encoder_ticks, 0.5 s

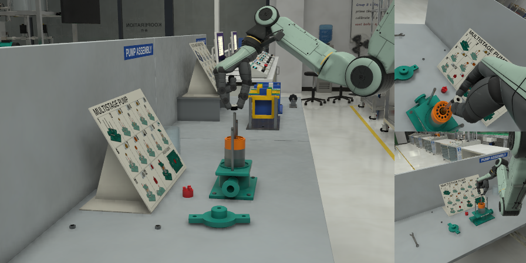R joints 32 22 99 36 -103 -41, 589 -163 248, -7 15 -99, 90 43 0, 5, tips 20 40 148, 21 74 150, 9 53 78, -13 50 70. Torso joints 828. Base. Camera 432 1219 448, 18 -96 -20, -98 -18 -1
2416,2297,3171,2461,880,1586,5,20,40,148,21,74,150,9,53,78,-13,50,70,828,0,0,2048

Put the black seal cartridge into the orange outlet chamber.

2414,2280,3171,2466,893,1583,0,20,45,147,22,67,148,9,54,77,-13,51,69,828,0,0,2048
